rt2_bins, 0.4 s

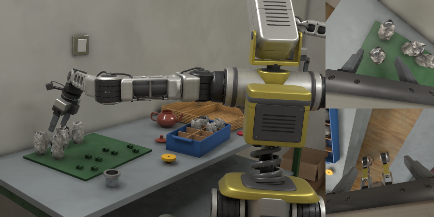R 384 -125 339, 0 0 -100, 0 -100 0, 110. L 197 750 143, 9 41 -91, 97 -23 0, 74. Base. Camera -1279 243 619, 96 7 -25, 8 -100 4

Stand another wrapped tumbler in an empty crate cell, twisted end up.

0 128 128 128 128 128 128 0 128 129 107 129 127 128 83 128 128 128
